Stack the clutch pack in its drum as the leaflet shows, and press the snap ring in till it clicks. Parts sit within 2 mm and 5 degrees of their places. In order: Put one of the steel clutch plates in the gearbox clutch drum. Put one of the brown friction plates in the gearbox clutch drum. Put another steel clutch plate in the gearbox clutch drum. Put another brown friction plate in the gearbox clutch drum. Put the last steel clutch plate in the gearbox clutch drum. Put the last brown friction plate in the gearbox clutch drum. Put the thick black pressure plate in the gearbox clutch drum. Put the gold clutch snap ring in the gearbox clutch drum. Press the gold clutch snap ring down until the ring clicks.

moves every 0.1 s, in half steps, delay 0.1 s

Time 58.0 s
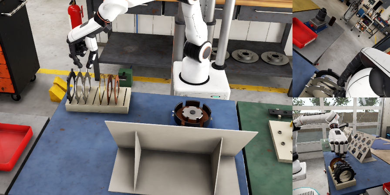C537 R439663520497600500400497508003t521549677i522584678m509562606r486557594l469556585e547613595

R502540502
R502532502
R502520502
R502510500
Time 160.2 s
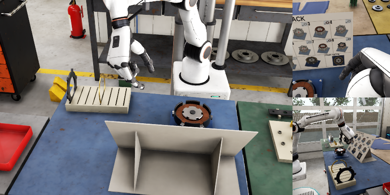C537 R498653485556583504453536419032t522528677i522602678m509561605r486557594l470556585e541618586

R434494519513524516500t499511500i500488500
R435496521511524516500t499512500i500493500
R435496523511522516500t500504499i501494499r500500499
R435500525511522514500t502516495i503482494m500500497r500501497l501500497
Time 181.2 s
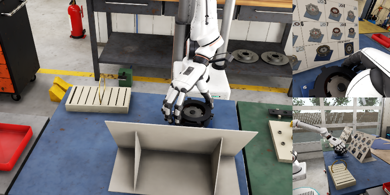C537 R545693480514594468415494447136t522473669i531646676m506659673r482659668l460656640e569608621

Ri499482503
Rt500504502
hold
hold
hold
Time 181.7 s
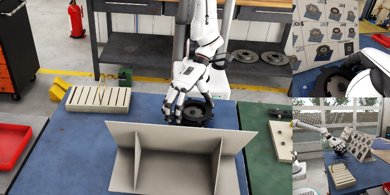C537 R545693480514594468416494447136t522471669i532643676m506659673r482659668l460656640e569608621

R498500500500496500500
R496500499500492500500
R494500499500488500500
R492500499500486500500
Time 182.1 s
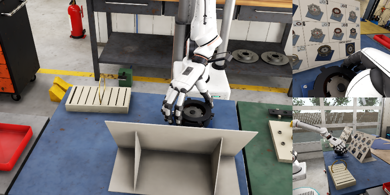C537 R545693480515594468417494444136t522471669i531643676m506659673r482659668l460656640e569608621

R492500499500486500500
R494500499500490500500
R498498500500494500500
hold
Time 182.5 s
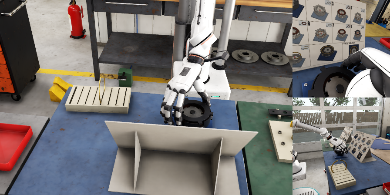C537 R544693479518594470423494436136t523471669i532643676m506659673r482659668l460656640e570608621

hold
hold
R500500502500494500500
R500500502500488500500
R500500502500486500500
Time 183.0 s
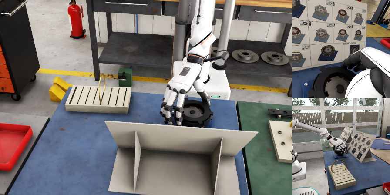C537 R544693480518594470425494435136t523471669i532643676m506659673r482659668l460656640e570608622

R500500502500486500500
R498504502
R498506500
R500510502
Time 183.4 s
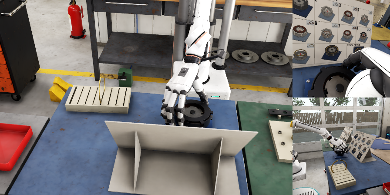C537 R544693480521594472431494428136t523471669i532643676m506659673r482659668l460656640e570608622

R500512502
R500498502500500500500
hold
hold
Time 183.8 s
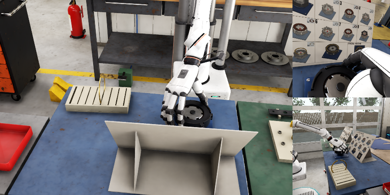C537 R544694479521594473431495428136t523471669i532643676m506659673r482659668l460656640e570608621

hold
hold
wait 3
R500496502
R500496500
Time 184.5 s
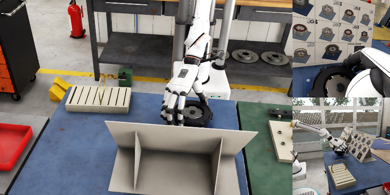C537 R544694479521594473431495428136t522471669i532643676m506659673r482659668l460656640e570608621

R500498500
R500500500
R500502502
R498502502
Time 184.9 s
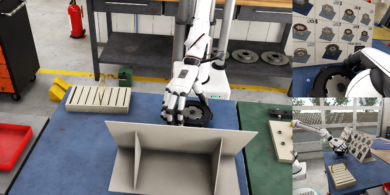C537 R544695479521594473431494428136t522471669i532643676m506659673r482659668l460656640e570608621

R498502502
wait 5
R500496500
hold
hold
